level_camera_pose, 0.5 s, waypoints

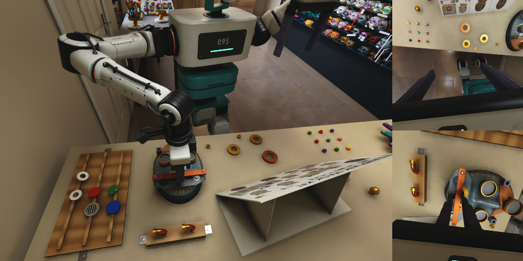R -33 504 315, 0 100 0, -16 0 99, 25. L 340 230 634, 0 100 0, -93 0 -38, 128. Base. Camera 610, 3 70 71, 100 -4 0
R492626329500600500484500599025 L585558408500600500407500462128 B500500500

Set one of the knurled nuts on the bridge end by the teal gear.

R494618333500600500477500597022
